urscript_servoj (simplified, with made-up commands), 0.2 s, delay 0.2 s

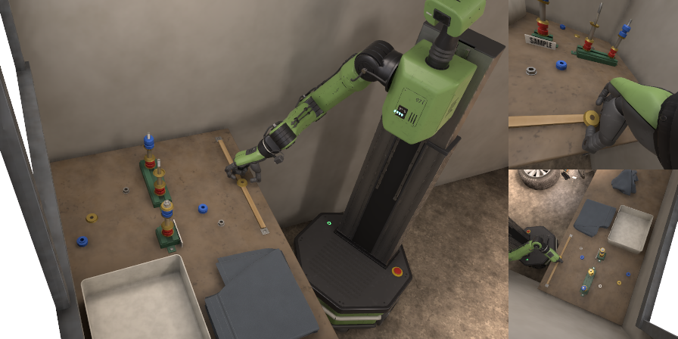R joints -7 30 121 -88 70, 434 -339 818, 15 10 -98, 56 -83 0, 30, tips 15 16 107, 16 78 107, 6 43 74, -10 40 66. Torso joints 687. Base. Camera 1371 327 2109, -57 -38 -73, -65 75 11
servoj([-0.1148, 0.5242, 2.1071, -1.5366, 1.2235])
rq_move(176)
set_thumb([0.015, 0.016, 0.107])
set_index([0.016, 0.078, 0.107])
set_middle([0.006, 0.043, 0.074])
set_ring([-0.010, 0.040, 0.066])
set_torso([0.687])
set_base([0.000, 0.000, 0.0000])

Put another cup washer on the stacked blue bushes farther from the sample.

servoj([-0.1340, 0.5167, 2.0713, -1.4681, 1.2031])
set_thumb([0.016, 0.015, 0.107])
set_base([0.000, 0.000, -0.0002])
